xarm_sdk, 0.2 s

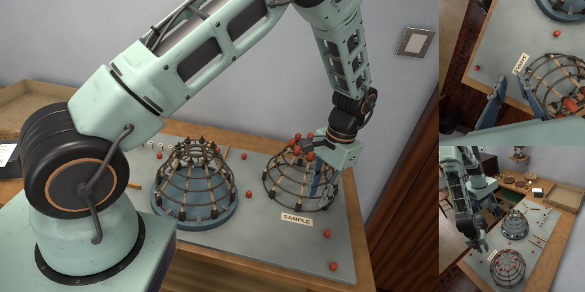R 424 -375 140, -1 1 -100, 71 71 0, 29. Base. Camera -218 -219 686, 81 15 -57, 23 -97 8
arm.set_servo_cartesian([424.4, -375.2, 139.5, 180.0, -0.6, 135.0])
arm.set_gripper_position(176)
base.move(0.0, 0.0, 0.0)

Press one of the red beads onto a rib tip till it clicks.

arm.set_servo_cartesian([412.2, -416.2, 104.9, 180.1, -0.2, 134.9])
base.move(0.0, 0.1, 0.0)
